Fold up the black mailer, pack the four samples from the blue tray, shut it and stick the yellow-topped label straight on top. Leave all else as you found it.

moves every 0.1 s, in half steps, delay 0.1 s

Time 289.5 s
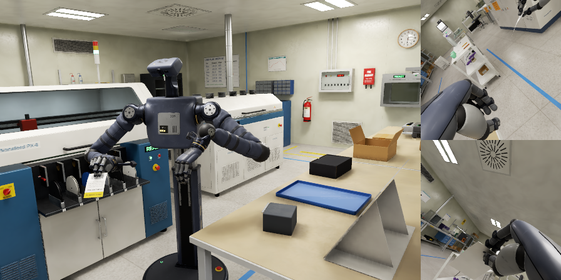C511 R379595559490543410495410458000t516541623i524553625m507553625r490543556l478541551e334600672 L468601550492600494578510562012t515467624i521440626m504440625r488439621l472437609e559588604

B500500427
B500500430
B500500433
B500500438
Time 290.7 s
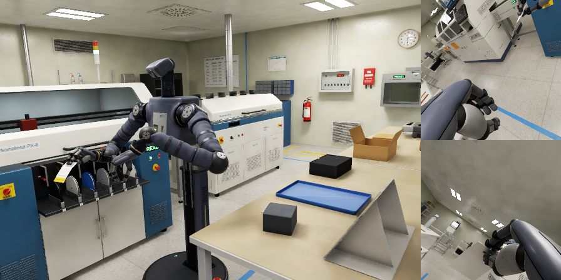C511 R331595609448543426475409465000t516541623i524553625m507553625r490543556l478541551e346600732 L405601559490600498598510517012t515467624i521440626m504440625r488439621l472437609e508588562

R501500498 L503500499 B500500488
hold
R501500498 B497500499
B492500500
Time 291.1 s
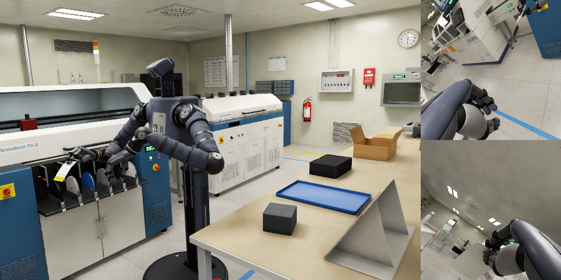C511 R329595613446543428474410466000t516541623i524553625m507553625r490543556l478541551e349601736 L401602561490600499598510514012t515467624i521440626m504440625r488439621l472437609e503588560

B486500500
B479500500
B472500500
B466500500
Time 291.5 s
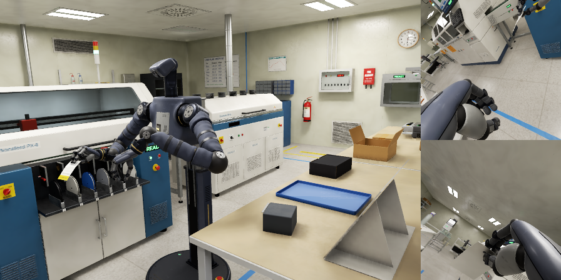C511 R334595618446543428474410466000t516541623i524553625m507553625r490543556l478541551e353601740 L407602566490600499598510514012t515467624i521440626m504440625r488439621l472437609e508588564

B461500499
B456500499
B451500499
B446500499
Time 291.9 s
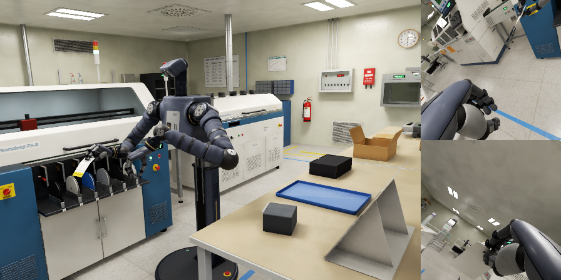C511 R347595630445543428474410466000t516541623i524553625m507553625r490543556l478541551e365601752 L420602578490600499599510514012t515467624i521440626m504440625r488439621l472437609e520588575

B441500499
B437500499
B435500499
B433500498
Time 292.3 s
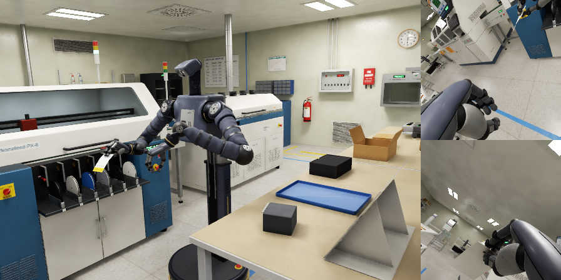C511 R366595649445543428474410466000t516541623i524553625m507553625r490543556l478541551e384601770 L439602597490600499599510514012t515467624i521440626m504440625r488439621l472437609e538588593

B430500498
B429500499
B428500499
B428500498
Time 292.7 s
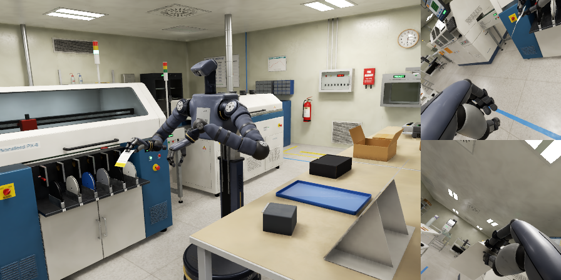C511 R389595670445543428474409466000t516541623i524553625m507553625r490543556l478541551e407601791 L461602618490599499599510513012t515467624i521440626m504440625r488439621l472437609e560588613

B429500498
B430500499
B431500499
B434500499
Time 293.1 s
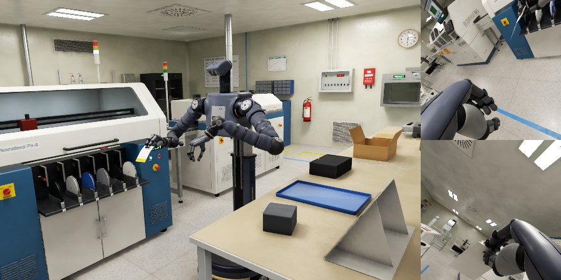C511 R412595692445543428474409466000t516541623i524553625m507553625r490543556l478541551e431601812 L484602639490599499599510513012t515467624i521440626m504440625r488439621l472437609e583588634

B437500499
R498500499500498500500 L498500499 B440500499
B444500498
R498500499500500500500 B449500499
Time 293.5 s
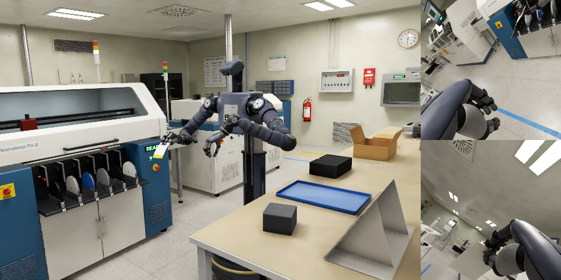C511 R432595711445542428474409466000t516541623i524553625m507553625r490543556l478541551e452601832 L504601658490599499599510513012t515467624i521440626m504440625r488439621l472437609e604588653

Rt501506498m499496498 B454500499
B459500499
B464500499
B470500500
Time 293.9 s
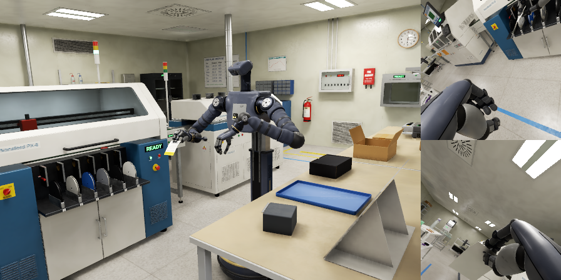C511 R447595725444542428474409467000t516541623i524553625m506553625r490543556l478541551e467601846 L518601672490599499599510512012t515467624i521440626m504440625r488439621l472437609e619588667

B477500500
B483500500
B489500500
hold
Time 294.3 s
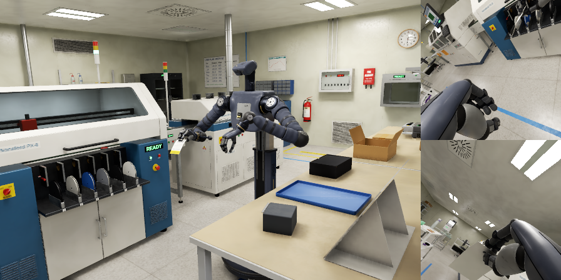C511 R454595731444542428474409467000t516541623i524553625m506553625r490543556l478541551e475601854 L525601678490599499599510512012t515467624i521440626m504440625r488439621l472437609e626588674

B500500503
B501500509
B500500517
B500500523
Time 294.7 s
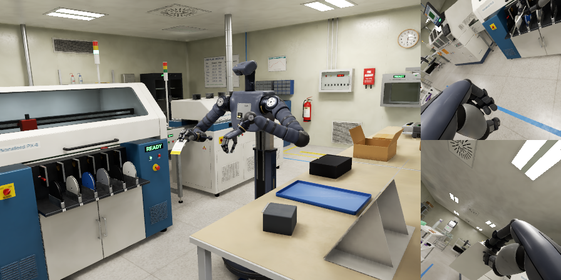C511 R455595729446542428474409466000t516541623i524553625m506553625r490543556l478541551e476601853 L527602677490600499599510514012t515467624i521440626m504440625r488439621l472437609e628588675

R504498500 L504498500 B500500529
B500500535
B500500541
B500500546
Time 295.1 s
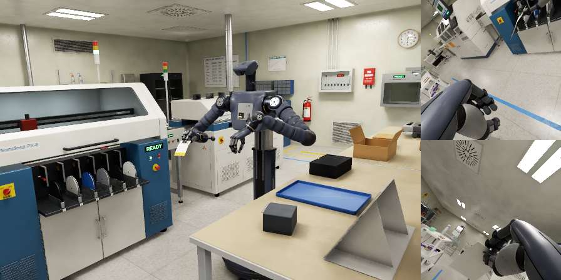C511 R462595718453542423478409464000t516541623i524553625m506553625r490543556l478541551e471601844 L539601673490599498597510523012t515467624i521440626m504440625r488439621l472437609e639588680

R501500498m500498499 L502500501 B500500551
B500500556
B500500561
B500500565
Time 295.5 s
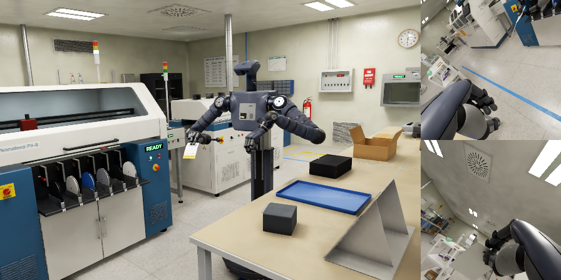C511 R476595699466542416484409461000t516541623i524553625m506553625r490543556l478541551e465601826 L560601668491599496592510539012t515467624i521440626m504440625r488439621l472437609e656588690

B500500569
L502500501 B500500572
B500500575
R502500501 B500500578
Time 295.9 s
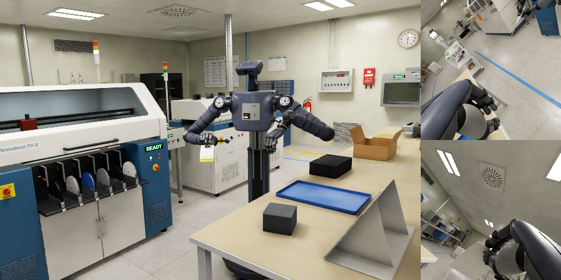C511 R499595679485542411493409458000t516541623i524553625m506553625r490543556l478541551e461601801 L588601666492600494581510557012t515467624i521440626m504440625r488439621l472437609e677587709

B500500580
B500500582
B500500583
B500500584
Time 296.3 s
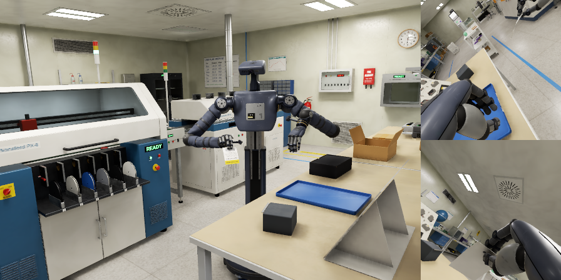C511 R531595662507542410503409458000t516541623i524553625m506553625r490543556l478541551e464601772 L620601672493599492565510576012t515467624i521440626m504440625r488439621l472437609e695587735

B500500584
B500500584
B500500582
B500500581
